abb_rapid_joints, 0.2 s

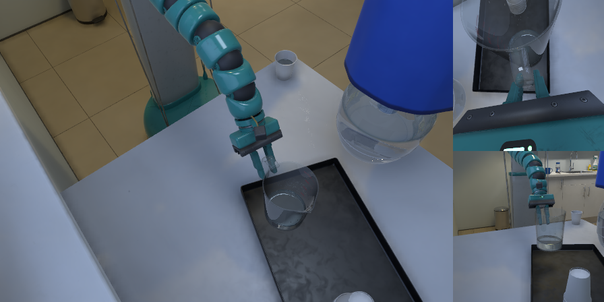R joints 27 17 -14 6 -26 -14 13, 839 -240 870, 58 -9 -81, -16 -99 0, 22. Torso joints 854. Camera 1122 -548 1584, -46 31 -83, 62 78 -5
MoveAbsJ [26.6,16.5,-14.2,6.0,-25.9,-14.2,13.0], vmax, fine, tool0;
g_MoveTo 21.7;
Set_torso [854.0];

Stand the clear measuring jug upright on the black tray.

MoveAbsJ [27.2,16.0,-14.7,6.9,-26.6,-14.7,11.9], vmax, fine, tool0;
g_MoveTo 0.4;
Set_torso [836.0];
